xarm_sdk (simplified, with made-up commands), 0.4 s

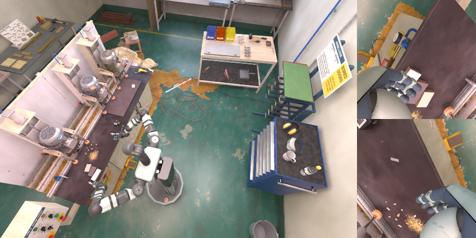R 586 -235 202, 98 20 0, 0 1 -100, 81, tips 13 -11 103, 18 88 105, 3 90 105, -11 90 102. L 571 258 195, 99 -13 -1, 1 -1 100, 50, tips 13 -8 105, 18 -71 105, 4 -71 105, -10 -71 102. Base. Camera -311 271 1803, 14 -48 -87, -97 -25 -2
right.set_servo_cartesian([586.1, -234.6, 202.0, -89.8, 0.7, -78.5])
right.set_gripper_position(850)
right.move_thumb(12.7, -10.7, 103.2)
right.move_index(17.6, 88.1, 104.6)
right.move_middle(3.3, 89.5, 105.1)
right.move_ring(-10.5, 89.9, 102.2)
left.set_servo_cartesian([570.6, 258.3, 195.0, 90.5, -0.8, 82.3])
left.set_gripper_position(532)
left.move_thumb(12.7, -7.9, 104.6)
left.move_index(17.6, -70.8, 105.3)
left.move_middle(3.6, -71.2, 105.4)
left.move_ring(-10.4, -71.4, 102.2)
base.move(0.0, 0.0, 0.0)

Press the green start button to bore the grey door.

right.set_servo_cartesian([586.5, -235.2, 201.6, -89.8, 0.7, -78.5])
right.move_thumb(12.5, -10.3, 103.3)
right.move_index(17.8, 89.0, 104.3)
right.move_middle(3.3, 88.7, 105.1)
right.move_ring(-10.6, 89.9, 102.2)
left.set_servo_cartesian([579.6, 303.5, 196.6, 90.0, -0.9, 85.6])
left.set_gripper_position(417)
left.move_thumb(12.7, -12.9, 104.5)
left.move_index(17.6, -64.6, 105.3)
left.move_middle(3.6, -65.0, 105.4)
left.move_ring(-10.4, -65.2, 102.2)
base.move(-0.1, 0.1, 0.0)
